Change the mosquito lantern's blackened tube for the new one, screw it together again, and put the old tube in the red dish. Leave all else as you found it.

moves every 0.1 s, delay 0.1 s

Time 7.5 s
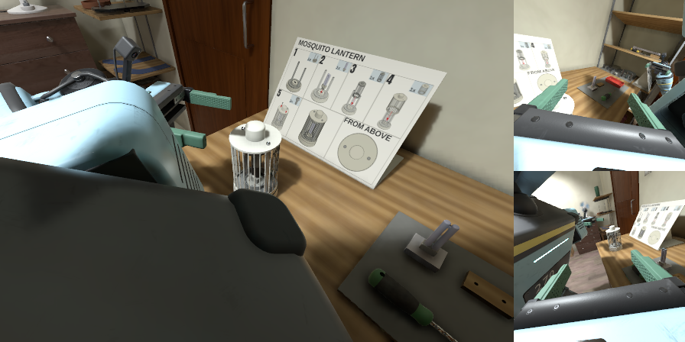C543 R563550224441508581581501559110e565605140 L486548331598506481481498402110e382560284 E569543

hold
E492501
E472503
E443507
E411510
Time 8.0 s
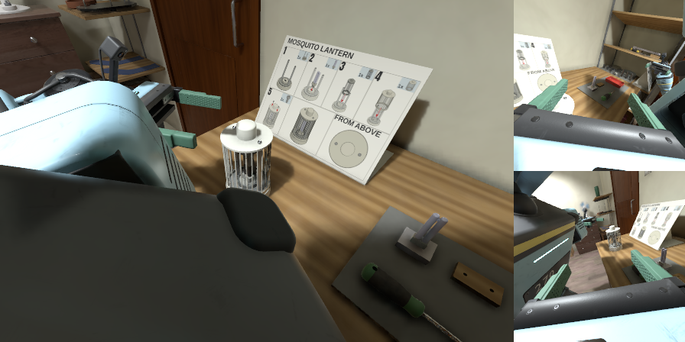C544 R563550231434508574575501567110e574604147 L476548328599506491491498400110e377559271 E563543

E382514
E361516
E349518
E347518
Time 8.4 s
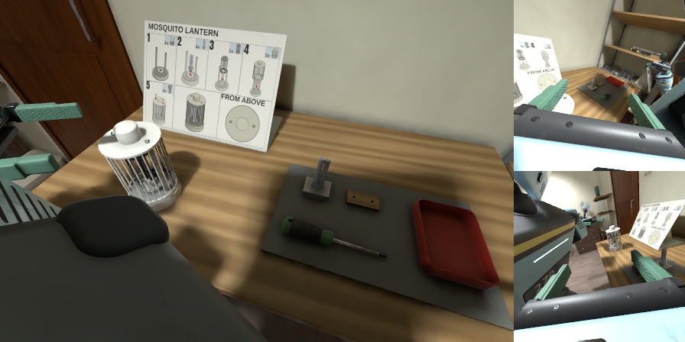C548 R552548263404508527527501596110e606603198 L426547299589506546546498411110e374558198 E531547

E354517
E370515
E394512
E425509
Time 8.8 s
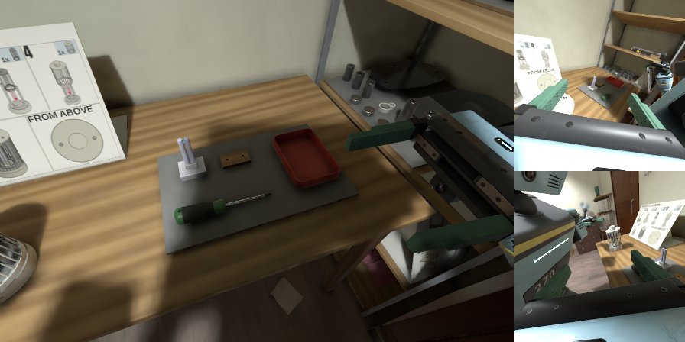C552 R524547285405508468468501595110e605601262 L400545244548506588588498452110e413556131 E496551

hold
hold
hold
hold
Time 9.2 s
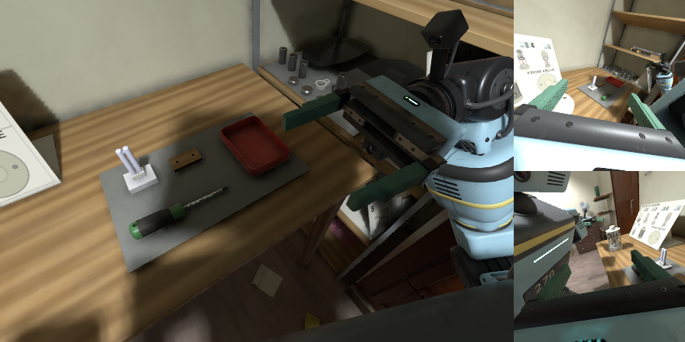C553 R516547288411508455455501589110e599601277 L399545229535506594594498465110e429556120 E488552

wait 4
B499503504
B497508509
B495514514
B493519519
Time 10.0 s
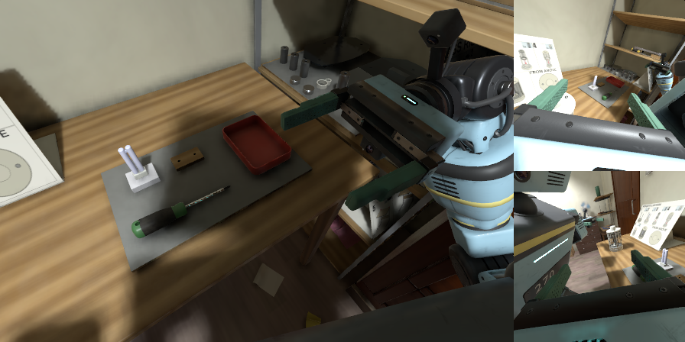C553 R516547288411508455455501589110e598601277 L399545229534507594594498466110e428556118 E488552

B491523524
B490526528
B489529531
B488532534
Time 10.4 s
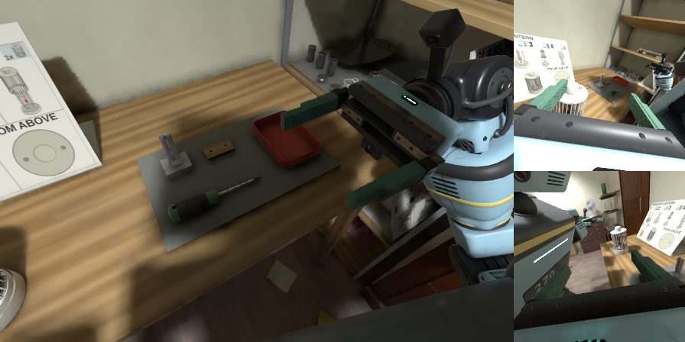C553 R516547288411508455455501589110e597601277 L399545229534506594594498466110e428556117 E488552

B486534536
B486535538
B486535538
B486535537
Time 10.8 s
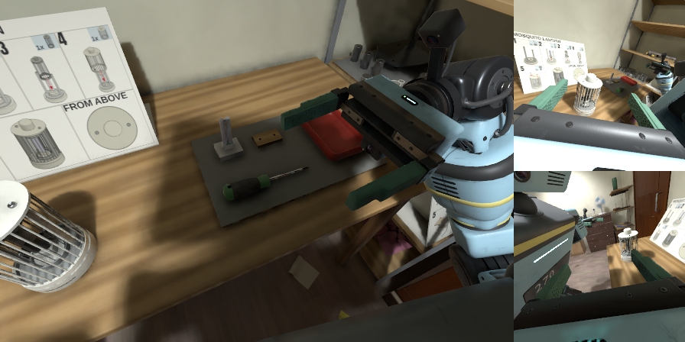C553 R516547288411508455455501589110e596601277 L399545229534506594594498466110e428556117 E488552

B487534536
B487532535
B488530532
B490527528
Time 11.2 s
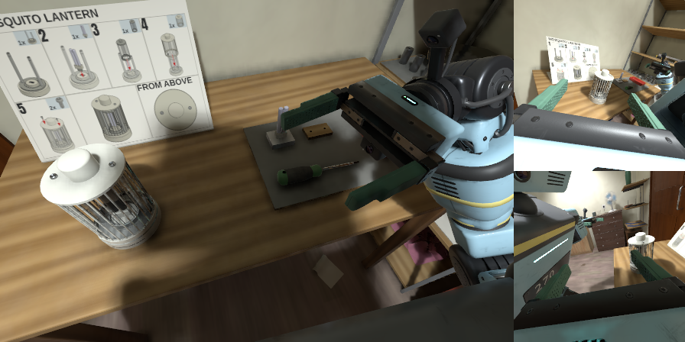C553 R516547288411508455455501589110e597601277 L399545229535506594594498466110e428556118 E488552

B491523525
B493519520
B495514515
B497509510
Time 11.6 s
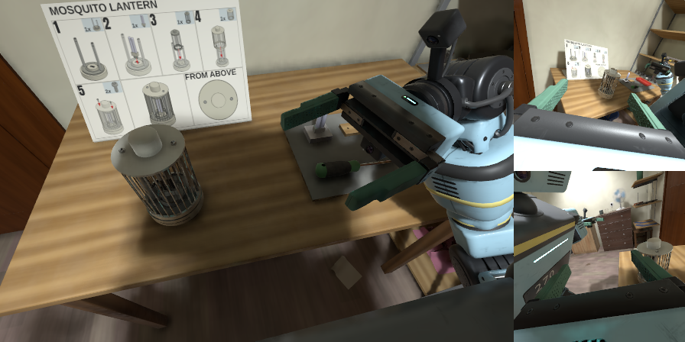C553 R516547288411508455455501589110e599601277 L399545229535506594594498466110e429556119 E488552

B498504505
hold
hold
hold
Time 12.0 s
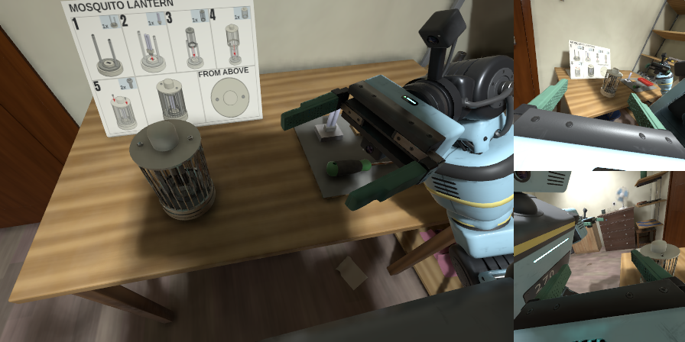C553 R516547288411508455455501589110e599601277 L399545229535506594594498466110e429556120 E488552

hold
hold
hold
R500499500 L500499500
R500495500e504493500 L500495500e499510503
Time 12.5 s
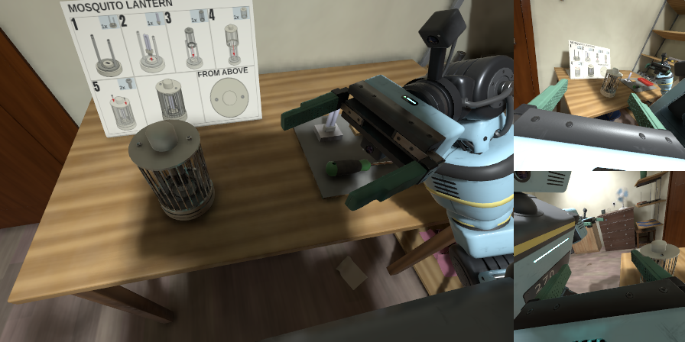C553 R516547288411508455455501589110e599601277 L399545229534506594594498466110e429556119 E488552

R500488500e507484500 L500489500e497515505
R500482499501500500500e507477500 L500482500e496511506
R500477500e506474501 L500477500501500500500e494505506
R500473500e505473503 L500474500e493501506
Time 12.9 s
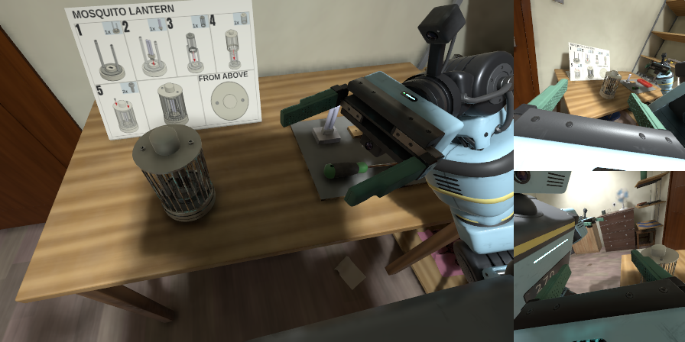C553 R516546289411508455455500589110e602598279 L399544231535506594594498466110e426566123 E488552

R500474500e504474502 L500475500e493498506
R500479500e504476499 L500478500e494495505
R500480500e503477498 L500480500e495493504
R500479500e503477499 L500479499e495493504
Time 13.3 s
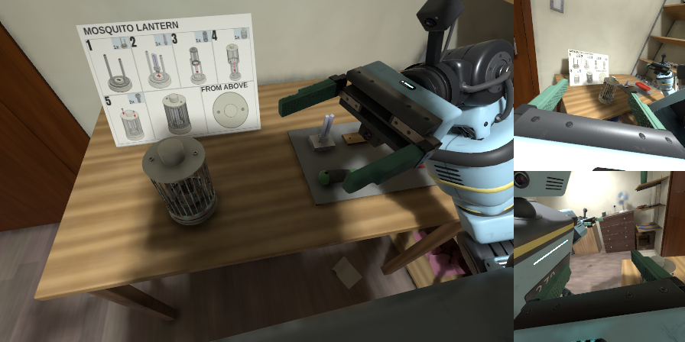C553 R515544292411508455455500589110e603596282 L398543233535505594594498465110e423574128 E488552

R500480500e503477498 L500480499e495493505
R500480500e503477497 L500480500e495493505
R500480500e503476497 L500479501e494493506
R500481500e503476496 L500480500e494494507
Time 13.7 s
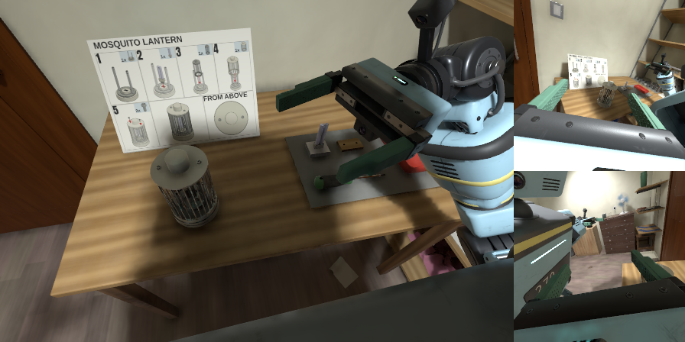C553 R514545295411508455455500589110e603595284 L398543236535505594594498465110e419581134 E488552

R500483500e503477494 L500483500e496495507
R500489501e504480491 L500489501e498497507
R500497501499500500500e504489493 L500496501499500500500e499503508
R500501501 Le498505506
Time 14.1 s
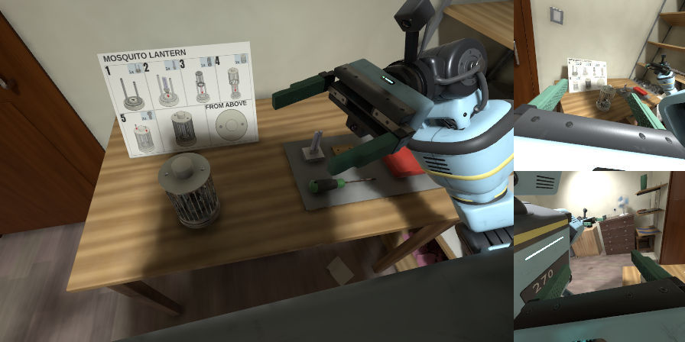C553 R513549299411508455455500589110e604597285 L397547240535505594594498465110e417590141 E488552

L499500500
hold
L500499500
hold
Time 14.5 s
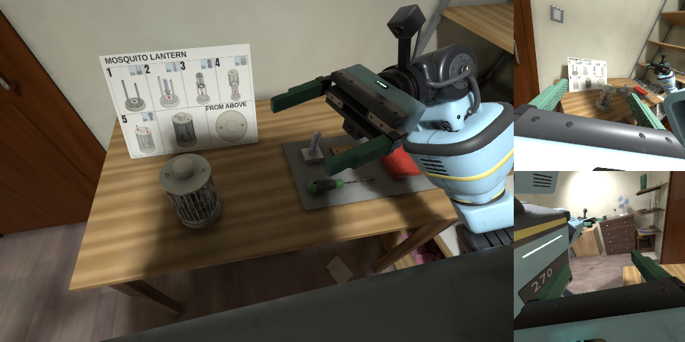C553 R513549299411508455455501589110e604597286 L396547240535506594594497465110e417590142 E488552

hold
L499501501500500501500
L497503503499500502500
L496506506499501503500
R500500500 L495508508498501503500
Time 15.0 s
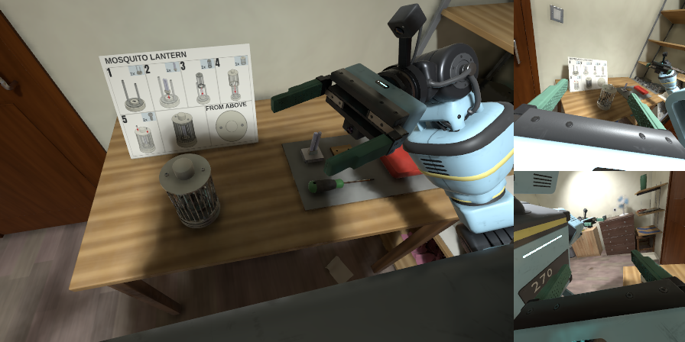C553 R513549299411508455455501589110e604597286 L396548242535508593594499465110e415590142 E488552

L493510509498501504500
L492513511498502506500
L491516513497503507500e485500509
L491518516497503508500e483500511
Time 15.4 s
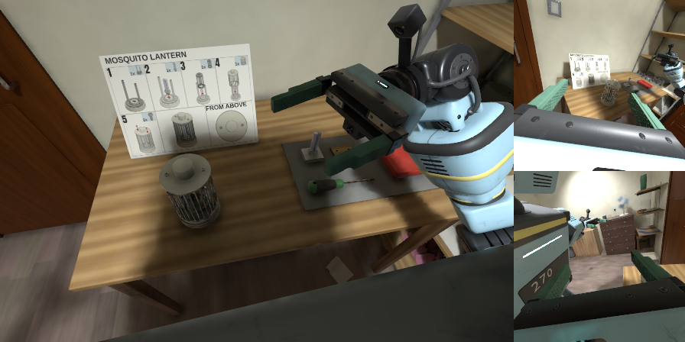C553 R513549299411508455455501589110e604597285 L392554246537513592592505462110e409590145 E488552

L492520518497504510500e481499512
L494521519497506513500e479500515
L499519520499509517500e478501519
L504514521502512520500e478503522
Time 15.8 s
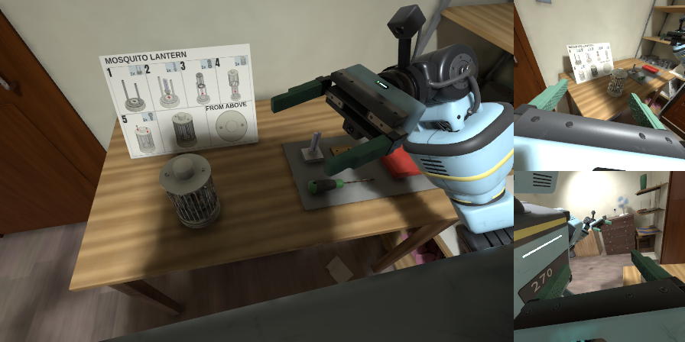C553 R513549299411508455455501589110e604597286 L389563254541524588587519454110e400590152 E488552

L510506519506514522500e480505524
L513500515509515524500e482507525
L515496512511516525500e484507526
L517493511512517525500e484506527
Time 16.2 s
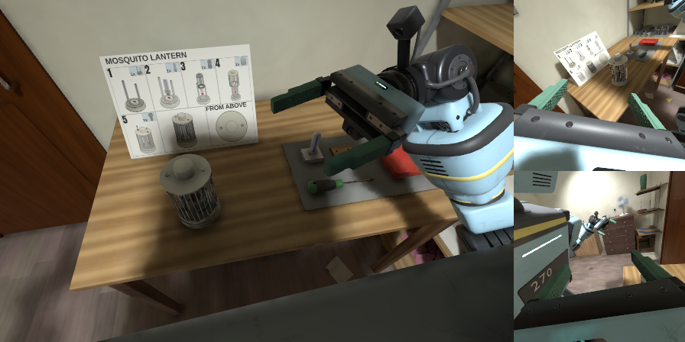C553 R513549299411508455455501589110e604597285 L394565262550532581562551441110e392593163 E488552

L516491510513517526500e484504528
L516491510514518527500e484503530
L515490509515518528500e484500530
L514491508514518527500e485498530
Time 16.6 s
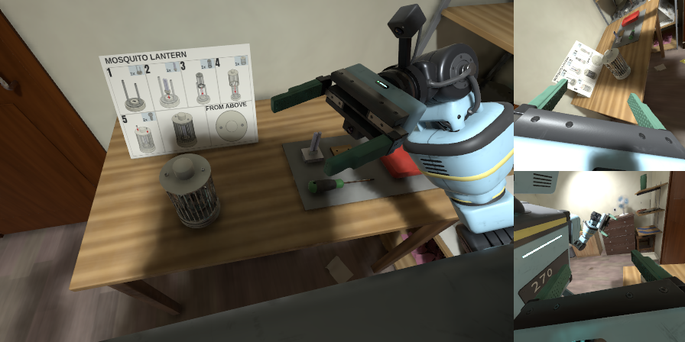C553 R513549299411508455455501589110e604597286 L401561267556539573518580443110e385594175 E488552

L513492509512517523500e486497531
L514493513508514515500e488498531
L516496517502509503500e492501532
L519498520495504491500e496504531
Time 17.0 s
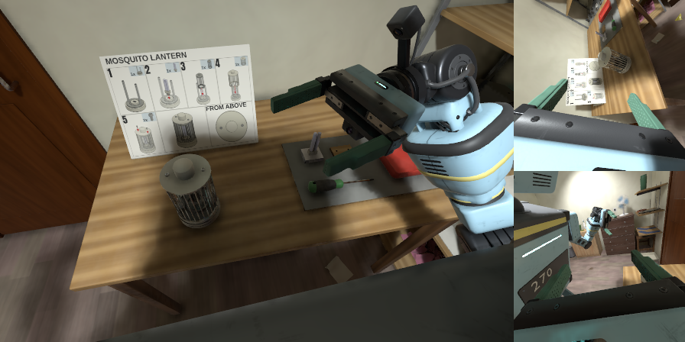C553 R513549299411508455455501589110e604597286 L407558273560545566481588457110e379594190 E488552

L522499522489502483500e498505530
L524500522486501481500e500505530
L525500522485501482500e501504530
L526499522485502484500e502502531
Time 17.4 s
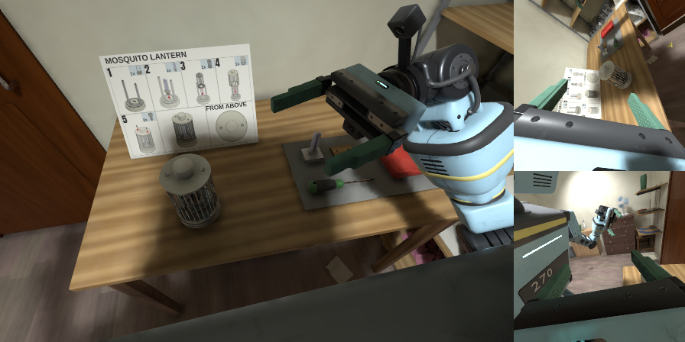C553 R513549299411508455455501589110e604597286 L417558282573539556501582442110e379595203 E488552

L527498522486502486500e503501531
L529497523486502488500e503500532
L531497523487503490500e504499534
L532496522489503491500
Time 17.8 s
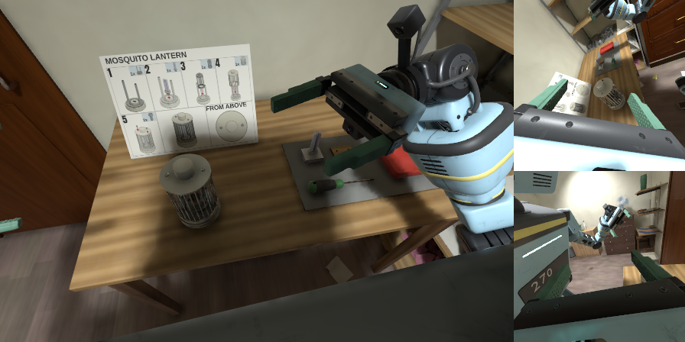C553 R513549299411508455455501589110e604597286 L429557293582535545513565425110e380595218 E488552

L534496521489503493500
L535496519488503495500
L535496518488503496500e505490532
L535498516489503498500e504488530
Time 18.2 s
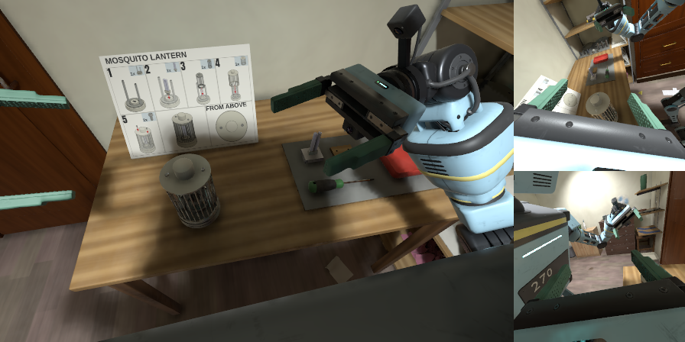C553 R513549299411508455455501589110e604597286 L445556302588534534515549414110e382591233 E488552

L535499514489502499500e505486529
L535500512489501500500e506485528
L534501511490501502500e506483526
L532503509490501503500e506482525
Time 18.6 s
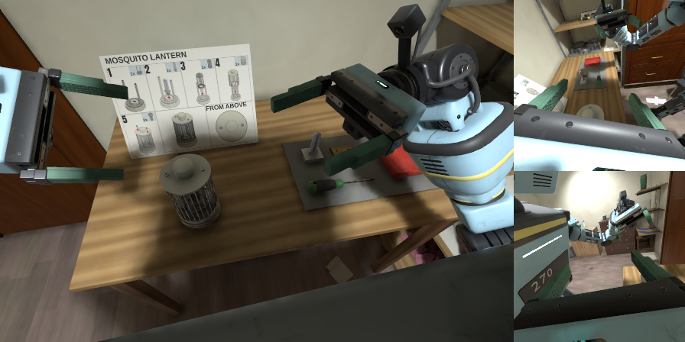C553 R513549299411508455455501589110e604597285 L460556309589539525512533406110e384584246 E488552

L530503508490500503500e505482523
L528505507491500504500e505482522
L525506506492499505500e505481520
L522507506492498506500e505480518
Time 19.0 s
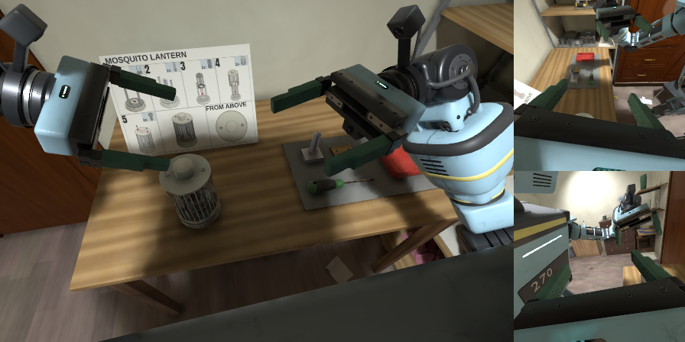C553 R513549299411508455455501589110e604597286 L474557313586547518510519402110e386576256 E488552

L520508505493498506500e506480516
L518508505494498506500e505481514
L516509505494498506500e505482513
L514509504495497506500e505483512
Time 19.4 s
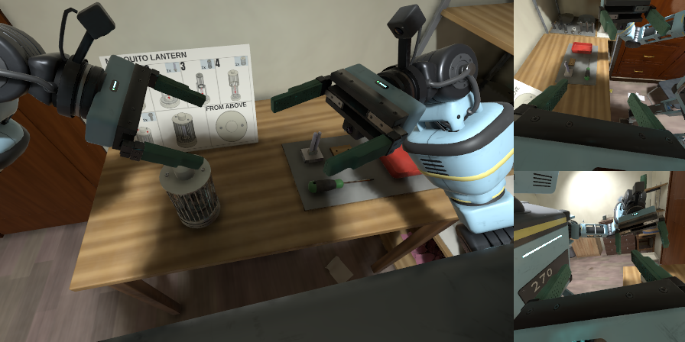C553 R513549299411508455455501589110e604597286 L482561315581557515512509401110e389568263 E488552

L511508504496497505500e504483510
L509508504496497505500e503484508
L507507504496497505500e504485508
L506507504497497505500e504487507
